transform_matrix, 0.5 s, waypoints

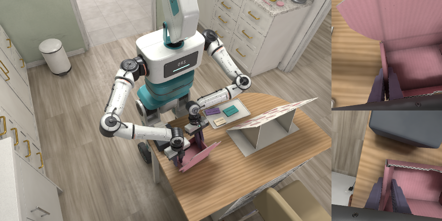R 452 -196 28, 10 3 -99, -5 100 2, 22. L 433 -22 19, 47 2 -89, 5 -100 0, 9. Base. Camera 834 -520 1183, -50 31 -81, 52 85 1
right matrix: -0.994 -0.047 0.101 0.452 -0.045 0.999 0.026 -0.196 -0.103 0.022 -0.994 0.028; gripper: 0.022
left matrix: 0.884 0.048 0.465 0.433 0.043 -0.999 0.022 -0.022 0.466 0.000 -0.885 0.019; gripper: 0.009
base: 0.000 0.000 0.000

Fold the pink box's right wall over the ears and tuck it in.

right matrix: -0.994 -0.045 0.101 0.453 -0.045 0.999 0.008 -0.201 -0.101 0.003 -0.995 0.040; gripper: 0.009
left matrix: 0.886 0.047 0.461 0.433 0.040 -0.999 0.025 -0.020 0.462 -0.004 -0.887 0.018; gripper: 0.006
